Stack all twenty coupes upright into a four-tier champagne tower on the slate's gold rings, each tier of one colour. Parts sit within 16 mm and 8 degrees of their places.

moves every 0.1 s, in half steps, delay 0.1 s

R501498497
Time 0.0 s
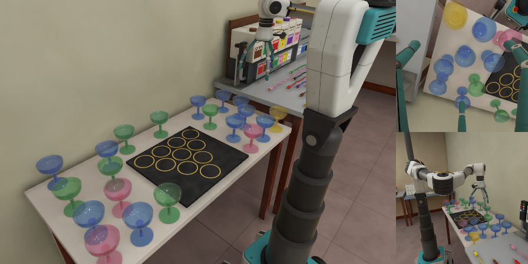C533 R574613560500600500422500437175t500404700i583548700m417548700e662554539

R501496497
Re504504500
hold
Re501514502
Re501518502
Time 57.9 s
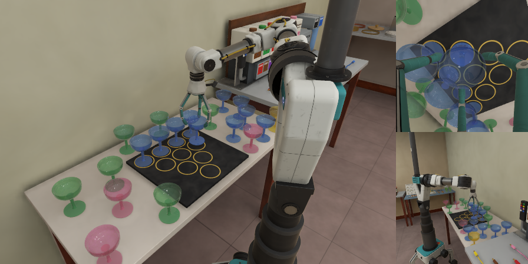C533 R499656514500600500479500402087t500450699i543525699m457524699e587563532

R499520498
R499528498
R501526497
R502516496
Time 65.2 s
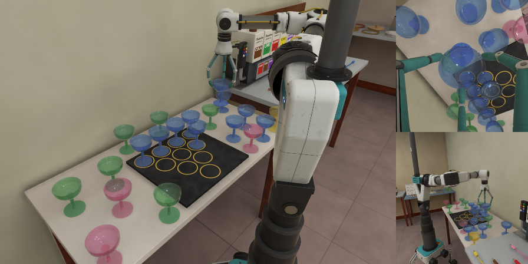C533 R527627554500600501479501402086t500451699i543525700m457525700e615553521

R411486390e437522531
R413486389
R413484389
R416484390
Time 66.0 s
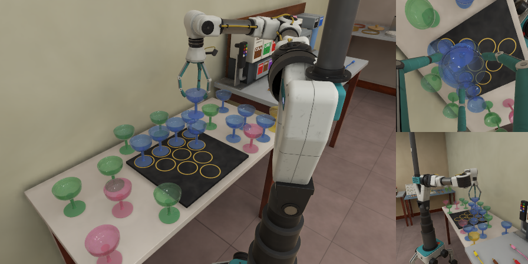C533 R496624516500600500479500402086t500451699i543525700m457525700e588561531

R431498395
R444518412
R456544431
R475578457e474518500
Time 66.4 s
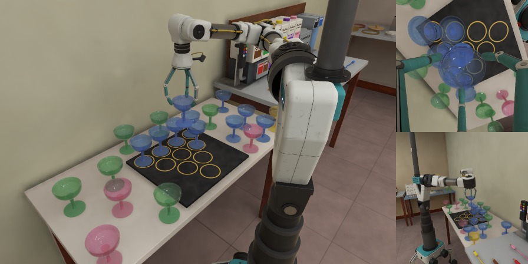C533 R485625500500600500479500402086t500451699i543525700m457525700e570566534

R487602475
R498616489
R501616494
R503598498
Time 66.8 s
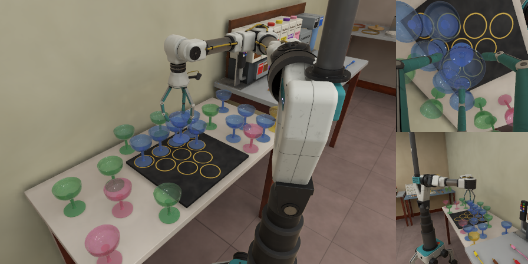C533 R482643495500600500479500402086t500451699i543525700m457525700e565570533

R502574496
R502540496
R501516497
hold
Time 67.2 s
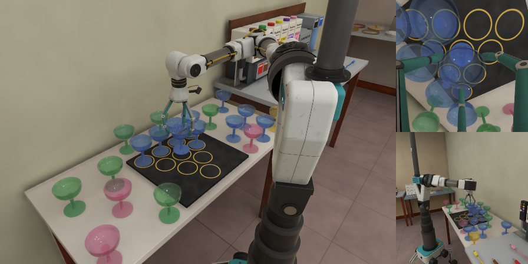C533 R482656495500600500479500402086t500451699i543525700m457525700e565574533

hold
hold
R502508496
R502520496
R502528496t500504500i495496499m507497499
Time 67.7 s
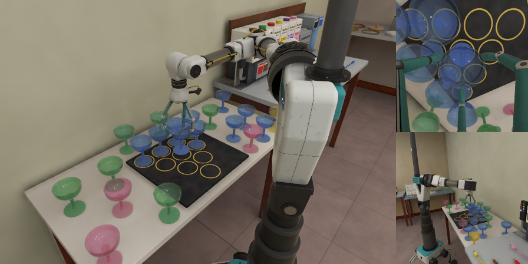C533 R482656495500600500479500402086t500451699i543525700m457525700e565574533

R501526497
R502516499
hold
hold
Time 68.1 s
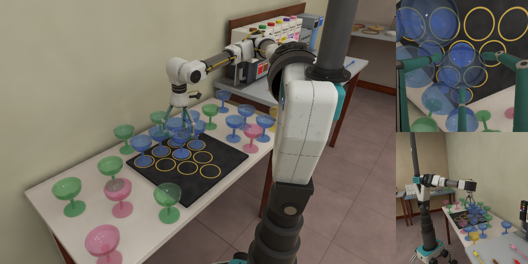C533 R482661495500600500479500402086t500451699i544524699m458525699e565576533

Rm505496499
hold
R501498497t500503500i495498500m503497500
Rt500501500i499499500m501499500
R501500497t500499500i501500500m500501500
Rt500499500i502501500m500501500
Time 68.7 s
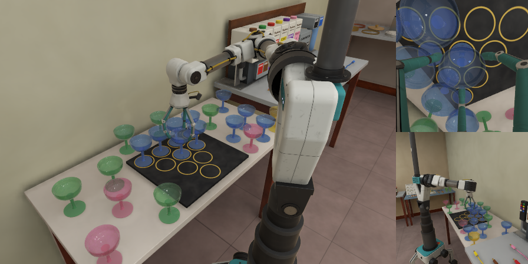C533 R482662495500600500479500402087t500450699i544524699m457525699e565576533

R502496496t500498500i502501500m499501500
R502494496t500498500i502502500m498502500
R502490496t500495500i504503500m495503500
R502476499m496502500
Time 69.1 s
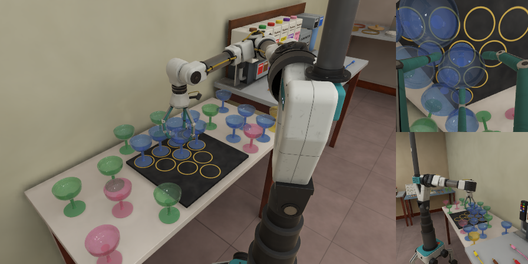C533 R482662495500600500479500402092t500448699i546526699m455527699e565576533

R503464505
R511454521
R524452542
R538460571
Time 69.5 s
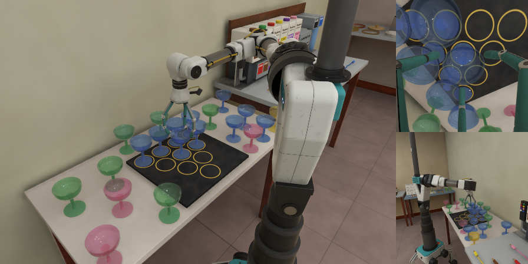C533 R483656497500600500479500402099t500444699i549528699m452528699e566574533

R550468594
R556480611
R560486616
R560492616
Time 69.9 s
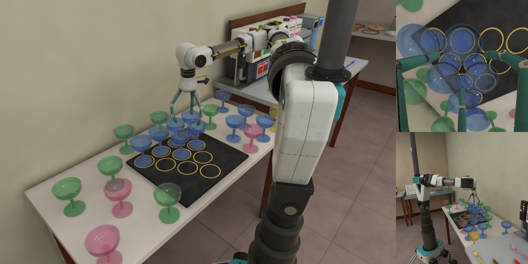C533 R491651514500600500479500402099t500444699i549528699m452528699e579567533

R560496616
R561498618e558474487
R561498618
R561498618
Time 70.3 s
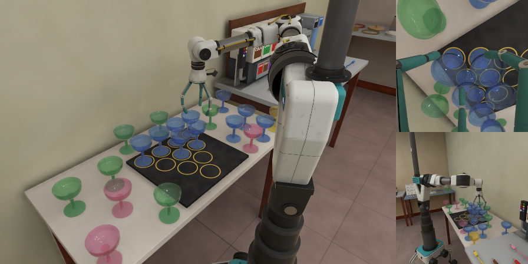C533 R501651535500600499479499402099t500444699i549528699m452528699e591560531

R561500615
R561500615
R560500616
R561498618
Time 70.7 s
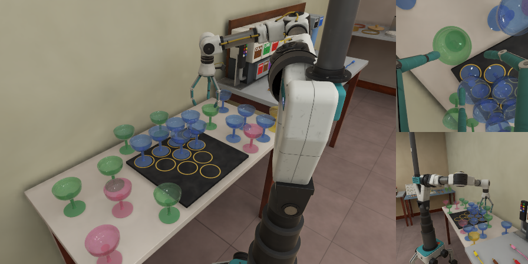C533 R512652555500600499479499402099t500444699i549528699m452528699e598557529

R561498618
R560498616e497512502
R560500616
R559500614
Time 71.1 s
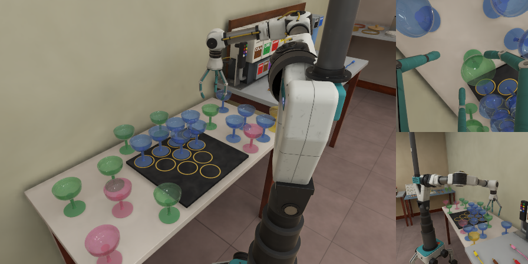C533 R521652574500600499479499402099t500444699i549528699m452528699e599556528

R559502614
R558502610
R553504602
R543506582
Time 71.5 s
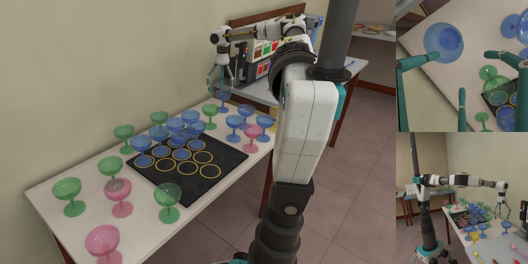C533 R532653596499600499479499402099t500444699i549528699m452528699e595559530

R532510558
R520506532
hold
hold
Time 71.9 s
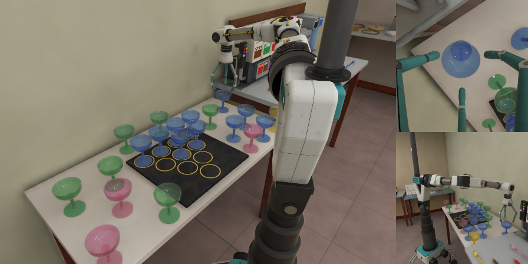C533 R537655606500600499479499402099t500444699i549528699m452528699e590562531

hold
hold
R501508497t500495500i504503500m495503500
R501518497t500492500i506504500m493504500
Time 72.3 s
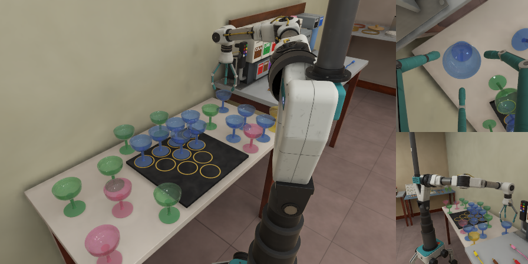C533 R538655607500600500479500402099t500444699i549528699m452528699e590562531

R500532496i506504500
R501538497
R501538497
R501532497
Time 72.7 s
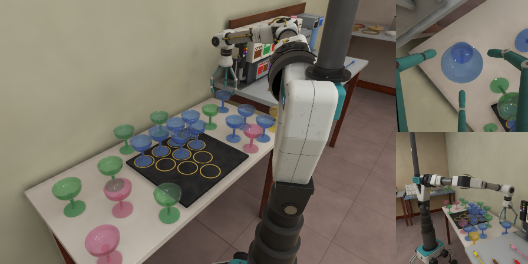C533 R537661607500600500479500402114t500436699i555532699m445532699e588563531

R502520496
hold
hold
hold
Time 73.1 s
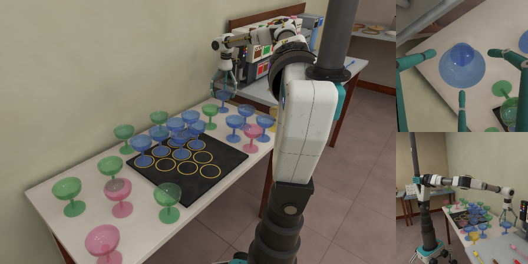C533 R537665607500600500479500402114t500436699i555532699m445532699e587564532

R501498494t500504500i497499500m503498500
R501500494t500509500i493496500m507495500
Rt500513500i490494500m511494500
R501500497t500513500i490494500m511494500
R501498497t500505500i490494500m509495500
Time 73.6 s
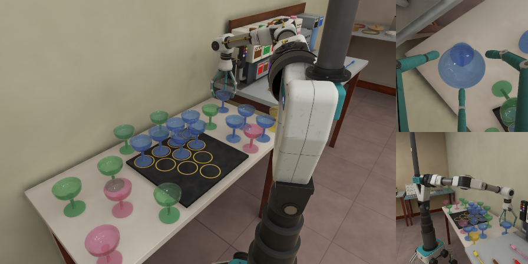C533 R537665607500600500479500402099t500445699i549528699m452528699e587564532

R501492497t500504500i495497500m504497500
R502472496t500504500i494497500m505496500
R502444496t500505500i496498500
R502408496
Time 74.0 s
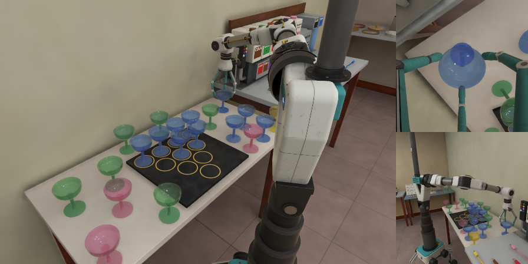C533 R537664607500600500479500402087t500450699i544525700m457525700e587564532

R501380494
R498368489i495497499
R494370483
R484390463
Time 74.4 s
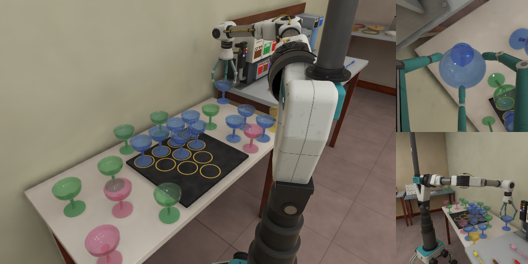C533 R537647607500600500479500402087t500451699i544526700m457525700e591560531

R472414442
R457444414e523494492
R444464393e522498493
R437480379
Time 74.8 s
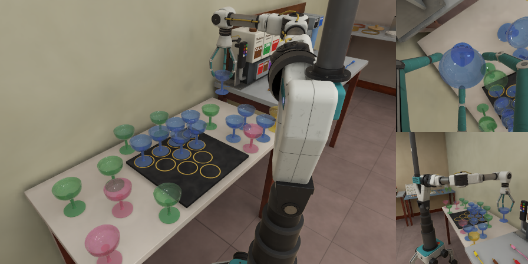C533 R533631599500600500479500402087t500451699i544525699m457525700e596557529

R434484374
R434486374
R433488372
R433488372
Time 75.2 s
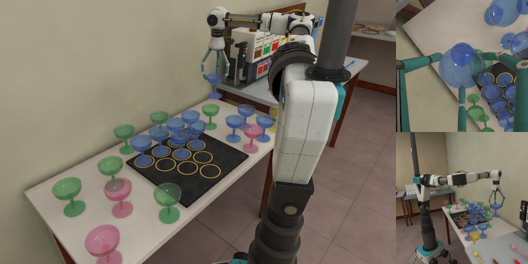C533 R521629578500600501479501402087t500451699i544525699m457525700e600556528

R434488374
R434486374
R434486374
R434486374
